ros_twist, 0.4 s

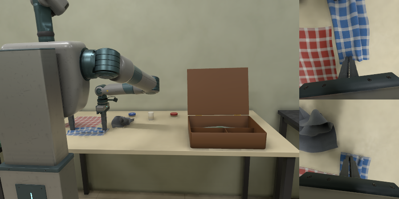R 533 -35 16, 0 2 -100, -100 -1 0, 4. L 524 186 15, 0 -2 -100, -100 -1 0, 4. Base. Camera -842 -544 535, 96 14 -23, 13 -99 -4

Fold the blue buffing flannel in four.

right_twist: {linear: {x: 0.005, y: 0.000, z: -0.002}, angular: {x: 0.00, y: 0.00, z: 0.00}}
right_gripper: {position: 0.007}
left_twist: {linear: {x: 0.005, y: 0.001, z: -0.001}, angular: {x: 0.00, y: 0.00, z: 0.00}}
left_gripper: {position: 0.008}
cmd_vel: {linear: {x: 0.000, y: 0.000}, angular: {z: 0.000}}
